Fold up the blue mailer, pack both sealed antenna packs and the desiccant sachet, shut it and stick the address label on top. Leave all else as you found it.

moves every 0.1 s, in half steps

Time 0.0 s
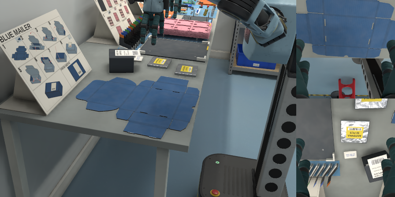C528 R531587627500600500477500403112t519434631i519566631m481566631r481434631e591538675 L506583521500600500523500597112t519566631i519434631m481434631r481566631e563541470

R502500501 L502498501
B499502500
B497508500
R503498499 B494516500
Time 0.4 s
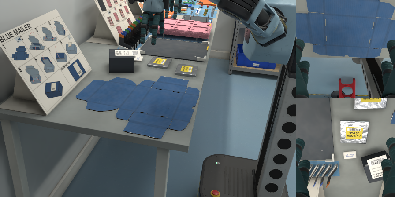C528 R532587626500600500477500403112t519434631i519566631m481566631r481434631e591538674 L507583520500600500523500597112t519566631i519434631m481434631r481566631e563541469

B491524500
B487532500
B485540500
B482547500
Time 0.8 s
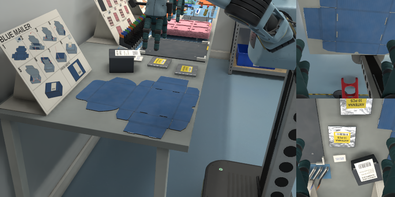C528 R534587610500600500477500403112t519434631i519566631m481566631r481434631e593538661 L509582504500600500523500597112t519566631i519434631m481434631r481566631e565541456

B480553500
B478558500
B477562499
L504500497 B475565499
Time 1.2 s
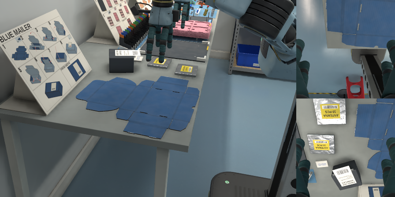C528 R537587585500600500477500403112t519434631i519566631m481566631r481434631e596538636 L512583479500600500523500597112t519566631i519434631m481434631r481566631e568541431

B474567500
B473569500
B473569500
B474569500
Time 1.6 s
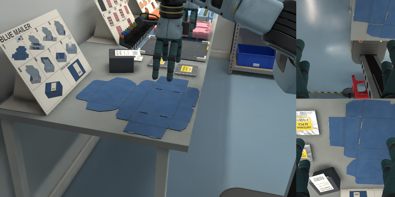C528 R541587554500600500477500403112t519434631i519566631m481566631r481434631e600538606 L516583448500600500523500597112t519566631i519434631m481434631r481566631e572541401

B475567500
B476564500
B477559500
B479555500
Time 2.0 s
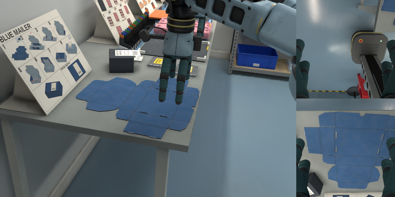C528 R544587530500600500477500403112t519434631i519566631m481566631r481434631e604538578 L519583423500600500523500597112t519566631i519434631m481434631r481566631e575541373

B481550500
B483544500
B486536500
B489529499
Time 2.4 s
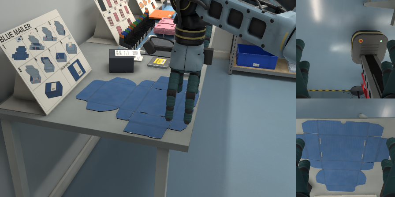C528 R547587510500600500477500403112t519434631i519566631m481566631r481434631e606538559 L522583404500600500523500597112t519566631i519434631m481434631r481566631e578541354

B492521500
B495512500
hold
hold
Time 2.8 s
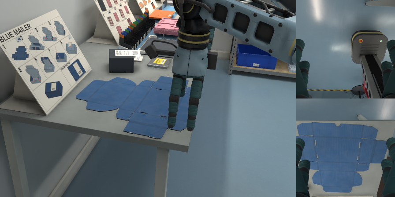C528 R548587504500600500477500403112t519434631i519566631m481566631r481434631e607538552 L523583398500600500523500597112t519566631i519434631m481434631r481566631e579541347

hold
hold
hold
hold
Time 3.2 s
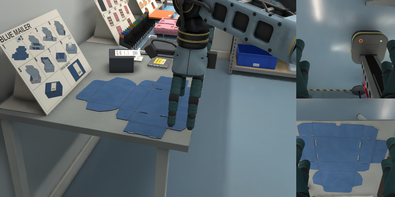C528 R548587504500600500477500403112t519434631i519566631m481566631r481434631e607538552 L523583398500600500523500597112t519566631i519434631m481434631r481566631e579541347

hold
hold
R488516530504504506500t500508500i500492500m500492500r500508500 L487516532502500505500t500492500i500508500m500508500r500492500
R472530555506506511500t500512500i500488500m500488500r500512500 L471534562503502512500t500488500i500512500m500512500r500488500
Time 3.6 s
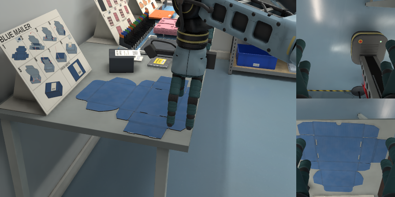C528 R547588506499600501476501403108t519438632i519562632m481562632r481438632e607538553 L522584400499600500523500597108t519562631i519437631m481437631r481563631e578541348

R461544579508508515500t500511500 L456548588505502518500t500488500i500512500m500512500r500488500
R456548590509510518500t500511499i500489499m500489499r500511499 L451552599506502520500t500489500i500511500m500511500r500489500
R455550591509510518500t500511500i500489500m500489500r500511500 L451552599506502520500t500489500i500511500m500511500r500489500
R456548590509510518500t500511500i500489500m500489500r500511500 L452552597508502521500t500489500i500511500m500511500r500489500e458496560
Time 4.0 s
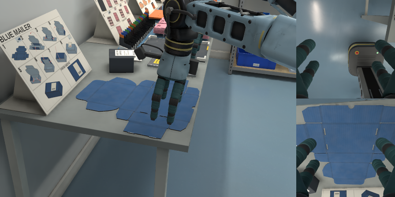C528 R539596520490599506471502404080t519453631i519549631m481549631r481451631e609542557 L513593415489599502524500597080t519547631i519451631m481451631r481549631e572540356

R455548587509510518500t500512500i500488500m500488500r500512500 L452552597508502521500t500489500i500511500m500511500r500489500e459498564
R455548587510510520500t500512500i500489500m500489500r500511500 L452554597508502521500t500489500i500511500m500511500r500489500e459502569
R455548587510510520500t500512500i500489500m500489500r500511500 L452554597508502521500t500489500i500511500m500511500r500489500e460508572
R456550590510510520500t500512500i500488500m500488500r500512500 L452554597508502521500t500488500i500511500m500511500r500489500e461512574
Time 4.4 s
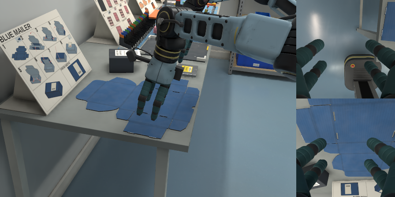C528 R532603533482598510466504406056t519465631i519538631m481538631r481462631e611547560 L506600429480598505525500597058t519536631i519462631m481462631r481538631e565540367

R456548590509510519500t500512500i500488500m500488500r500512500 L452554597508502521500t500488500i500512500m500512500r500488500
R456550588509510519500t500507500i500488500m500488500r500512500 L450552596508502521500t500489500i500512500m500512500r500488500
R455548587508510521500t500505500i500495500m500495500r500506500 L452552597508502521500t500494500i500511500m500511500r500489500
R455550587508510521500t500504500i500494500m500494500r500506500 L450552596508502521500t500496500i500506500m500506500r500494500
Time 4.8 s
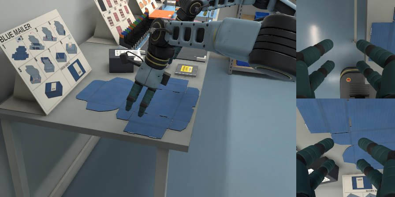C528 R523612549471594516459504409033t519477631i519525631m481525631r481475631e611551563 L496610447469595509526500597030t519522631i519476632m481476632r481524632e559543379

R455548587508510521500t500503499i500496499m500496499r500504499 L451554599507502523500t500497499i500504499m500504499r500496499
R455548587508510521500t500508497i500487496m500487496r500513496 L450554596507502523500t500499500e477540595
R455548587508510521500t500503499i500496499m500496499r500505499 L452554597507502523500e484542601
R455548587508510521500t500499501i500500501m500500501r500500501 L450554596508502521500r500499500
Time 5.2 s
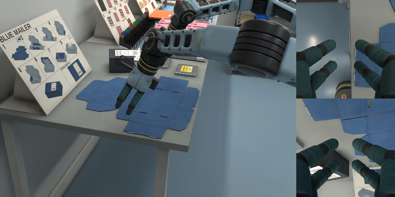C528 R514620564462590522454502411019t519482630i519517630m481517630r481483630e610556564 L487619463458590511527500596026t519521631i519479631m481479631r481521631e555549394

R455548587508510521500i500504502m500504502r500496502 L452554597508502521500
R457546582506508520500i500503501m500503501 L455552591506502520500
R469532556506506516500 L469536565503502517500
R484516530r500499500 L484518534
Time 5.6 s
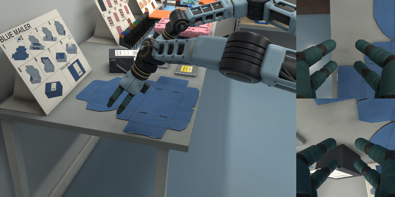C528 R507628576455586526450500413026t519479631i519521631m481521631r481480631e608562563 L480627477451586514528501596026t519521631i519479631m481479631r481521631e554559410

R496502509
L501498498
hold
R503500499500500500500 L501500498502500501500
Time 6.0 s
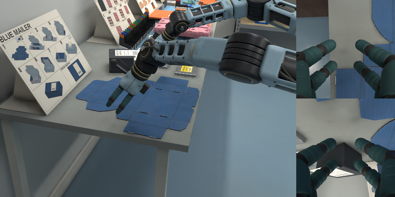C528 R507628577454585527450500414026t519479631i519521631m481521631r481479631e607563563 L480627477449585514528501596026t519521631i519479631m481479631r481521631e554560411

hold
hold
R504542502e490512493 L501530503
R506582507500502500500 L501562507
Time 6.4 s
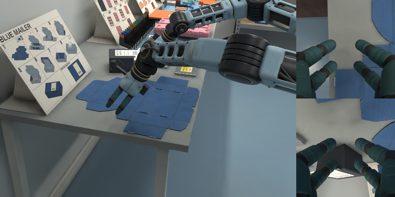C528 R507629577454585527450500414026t519479631i519521631m481521631r481479631e607563563 L479628477449585515528500596026t519521631i519479631m481479631r481521631e554561412

R506602510 L501582512500502500500
R506588507 L501578512
R505554503 L502564505
L504548500
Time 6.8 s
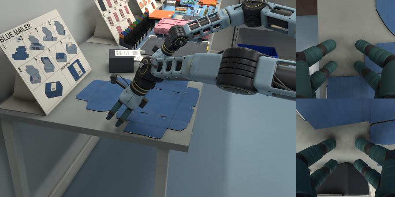C528 R508643579454584527449500414025t518480631i519521631m481521631r481479631e605568562 L479642479449585515528500596026t519521631i519479631m481479631r481521631e555570416

L504530497502500501500
R504516497 L501518498
Rt501499500 Lm500500501
hold
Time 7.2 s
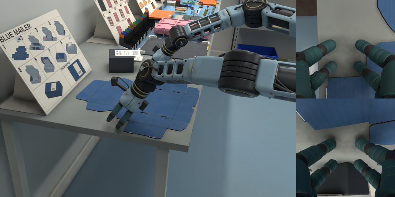C528 R508643578453584527449499414025t518480631i519521631m481521631r481479631e604569562 L479643479449584516529499596026t519521631i519479631m481479630r481521630e555572416

hold
R507510490t502499501i500501501 L509512504r500500501
R512504484 L515508505
R516504475e513502510 L521506497
R519504465i500502502 L528506482m500501501e487492463
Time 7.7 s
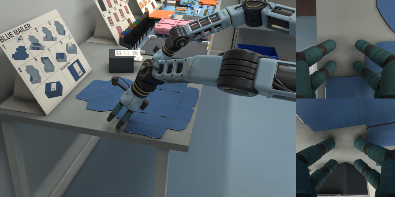C528 R508643577454584527449500414026t518478631i519520631m481521631r481479631e605568562 L480642480449584515529500596026t519521631i519479631m481478631r481519631e555570415

R521504455498498499500 L533508463501498498500r500502501e483492443
R525504443i500503501 L535508446r500502501e481492427
R530504428498496499500t502502499i500504501 L539508428501496498500e484486413
R534506414498496499500i500505501e516506512 L547508414499496497500m500498501e488488399
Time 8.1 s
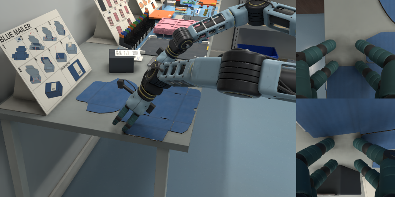C528 R512642570454585527450500413025t519477632i519518631m481521631r481479631e608567564 L485642473448584516528499596026t519521631i519479631m481481631r481524632e552567404

R540504402498496499500t502503499i500506501 L555508402499496497500e492500386
R542504396498496499500i500507501 L558508395499496497500m500497501r500497500e499510380
R542504396498496499500t501502500i500508502e506514505 L556510396498496499500e508522380
R540504402498496499500i500509502e503518504 L553512401496496498500r500496499e516534386
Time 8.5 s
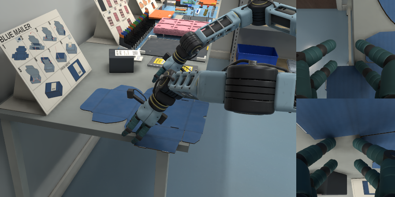C528 R519642554453585526452500412023t520479631i519518630m481521631r481479631e611568566 L494642457448584515525498597026t519521631i519479631m481479632r481523632e552567384

R534504414i500509502e498514499 L548512412496496498500m500500499r500496499e516536406
R528504427t500501500i500509502 L540512424
R523504442497498501500t500499500 L531508439
R520504454i500508501 L526506455498498499500
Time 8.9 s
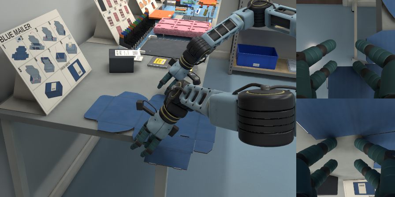C528 R523643542453585525454500411023t519481631i519520631m481521631r481479631e611569566 L501644445448585513524499597026t519521631i519479631m481479631r481519631e555572370

R514504469500498500500t500499501 L517504473r500501501
Ri500508501 L509502485
Rt500499501 Lr500502501
Rt500499500 Lr500503501
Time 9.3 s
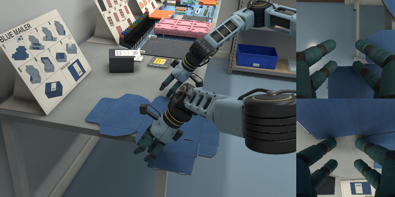C528 R525642539453585525454500411025t519480631i519521631m481521631r481479631e610570566 L503645441449585513523499597026t519521631i519479631m481479631r481519631e556572366

Ri500508502 Lr500502500
Lr500502500
R503492493498498499500t500487500i500521501m500511500r500488500 L495486497510490498500t500502500i500498501m500498500r500505500
R502468490499494502500t500471499i500537498m500523500r500476500 L482462496529474494500i500498500r500506500
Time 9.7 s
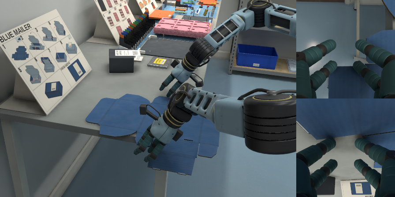C528 R525642538453585524454500411026t519479631i519521631m481521631r481479631e610570566 L503645441449585513523499597026t519521631i519479631m481479631r481520631e556572366

R504456482498488504500t500467498i500542496m500524500r500476500e505492503 L474452499550460488500e519542460
R509460467499484506500t500480499i500530496e511486505 L475460501561450482500i500499500r500504500e531604457
R514478456501480507500t500497500i500503500e509490504 L478476501566446478500r500499500e548668468
R518488447500476509500t500505501i500490502 L476486495568440472500e562698494
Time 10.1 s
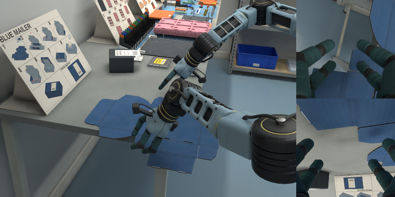C528 R526637534449584520461498408094t519448630i519559629m481545631r481455631e612568567 L499638443452584526497468595030t519523631i519477631m481477631r481525631e560584360

R520496439500472509500m500501500e508512506 L472492489573436466500e578708532
R523496433499470511500t500503500i500492501e510522507 L469496486577430459500e585702578
R525498428500468513500 L467498485581426450500e589684630
R527496424502468514500 L466502482584422440500e582648682
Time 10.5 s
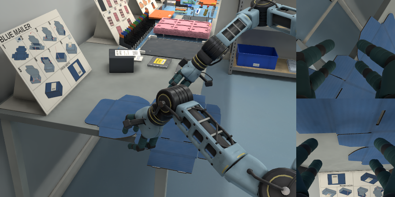C528 R529636523442580511477497403078t519454631i519547631m481546631r481454631e614570568 L494634443457578545457438566030t519523631i519477631m481477631r481523631e572616370

R526496422501466516500e505530503 L469508486584422434500e568598727
R527498420501466516500e505544503 L470516493581422427500e547536752
R526498422501466516500e508556502 L480524506572428428500e524480744
R523498431501470516500e504550500 L495526515548450445500e513462674
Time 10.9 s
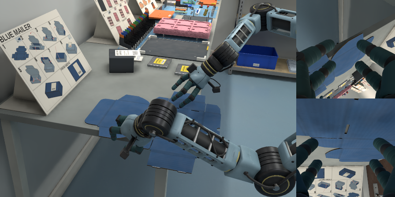C528 R533635512435576502494497400077t519454631i519547631m481546631r481454631e615575569 L488634440461569561420441515030t519523631i519477631m481477631r481523631e580627407

R515496454501480512500e503534499 Le506468596
L506510510506490487500
hold
R502500496
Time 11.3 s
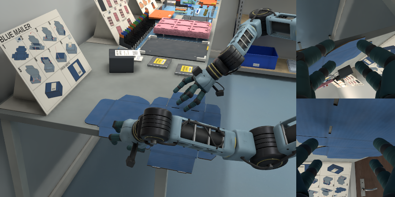C528 R535635504430572495505498400077t519454631i519547631m481546631r481454631e615580569 L488637443463566566410457493030t519523631i519477631m481477631r481523631e581623419

hold
hold
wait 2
R504498497 L504498497
hold
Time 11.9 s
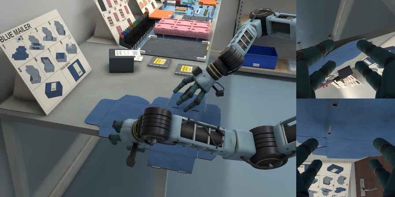C528 R535635504430572495505497400077t519454631i519547631m481546631r481454631e616580569 L488637443463566565410457493030t519523631i519477631m481477631r481523631e581623419

hold
hold
L502478492489516528500
L501456485479530554500
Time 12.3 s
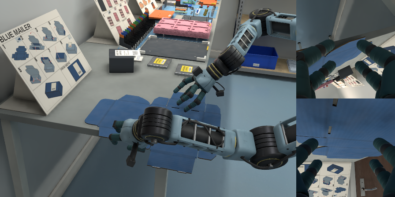C528 R535635504430572495505497400077t519454631i519547631m481546631r481454631e616580569 L488636443462566565411455494030t519523631i519477631m481477631r481523631e581623419

L500442480470542577500
L500440482465546583500
L500446482462546586500
L501452485457544586500
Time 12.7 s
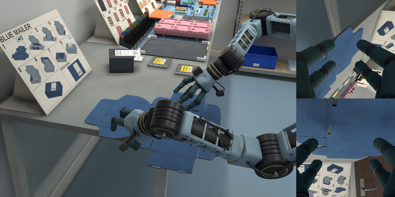C528 R535635504430572495505497400077t519454631i519547631m481546631r481454631e616580569 L488627440450559564441423525030t519523631i519477631m481477631r481523631e584627414

L501458487455540585500
L501462487454538584500
L501464489449536584500
L501464489447534584500
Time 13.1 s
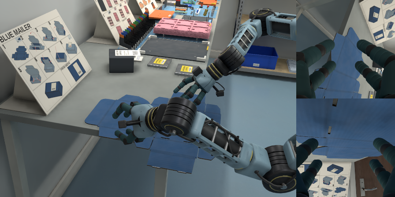C528 R535635504430572495505497400077t519454631i519547631m481546631r481454631e616580569 L488620438438549562490418556030t519523631i519477631m481477631r481523631e588631407

L501464489444530582500e518520438
L502466490442528581500
L503466488438526579500
L502466490437522578500
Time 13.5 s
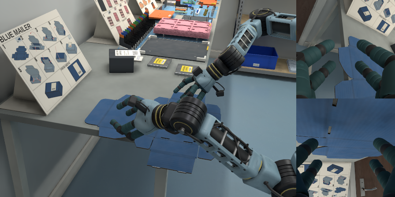C528 R535635504430572495505497400077t519454631i519547631m481546631r481454631e616580569 L487615436429540558529441576030t519523631i519477631m481477631r481523631e591635397

L501466489435520578500
L502468490436516574500
L502476492453512553500
hold
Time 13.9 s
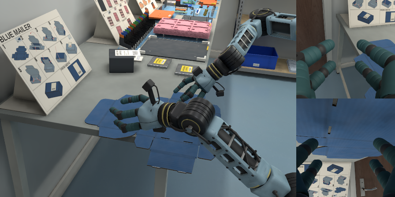C528 R535635504430572495505497400077t519454631i519547631m481546631r481454631e616580569 L487609434420527553554495584030t519523631i519477631m481477631r481523631e593635387

hold
hold
hold
hold
L499494502495500506500
